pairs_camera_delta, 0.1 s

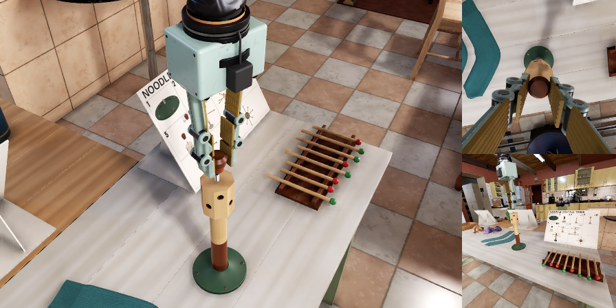R -23 5 758, -1 73 68, 77 -43 47, 33. Camera 856, 0 -74 -67

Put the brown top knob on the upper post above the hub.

position x=+0 y=+3 z=+1 rotation rx=-0.6 ry=+0.0 rz=-0.5 grip=-14
